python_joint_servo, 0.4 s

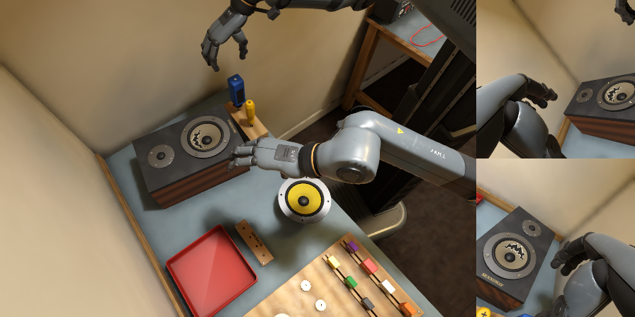R joints -7 20 -8 129 11 -81 14, 482 -262 346, 0 0 -100, 100 5 0, 64, tips 17 6 124, 27 87 125, 6 87 125, -16 88 121. L joints -1 28 -29 124 23 -50 5, 516 76 347, 27 -22 -94, -76 55 -35, 96, tips 17 13 122, 29 -106 123, 6 -107 125, -18 -107 121. Torso joints 931. Base. Camera 614 360 928, -8 -48 -87, -94 32 -9
right.servo_j([-0.124, 0.342, -0.146, 2.253, 0.192, -1.422, 0.248])
right.gripper.move(0.064)
right.move_thumb(0.017, 0.006, 0.124)
right.move_index(0.027, 0.087, 0.125)
right.move_middle(0.006, 0.087, 0.125)
right.move_ring(-0.016, 0.088, 0.121)
left.servo_j([-0.009, 0.497, -0.500, 2.169, 0.397, -0.874, 0.082])
left.gripper.move(0.096)
left.move_thumb(0.017, 0.013, 0.122)
left.move_index(0.029, -0.106, 0.123)
left.move_middle(0.006, -0.107, 0.125)
left.move_ring(-0.018, -0.107, 0.121)
torso.move(0.931)
base.move(0.000, 0.000, 0.000)

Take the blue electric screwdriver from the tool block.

right.servo_j([-0.124, 0.341, -0.151, 2.253, 0.186, -1.423, 0.251])
right.gripper.move(0.065)
right.move_index(0.027, 0.086, 0.125)
right.move_ring(-0.017, 0.088, 0.121)
left.servo_j([-0.010, 0.498, -0.499, 2.169, 0.398, -0.872, 0.081])
base.move(0.000, 0.000, -0.109)
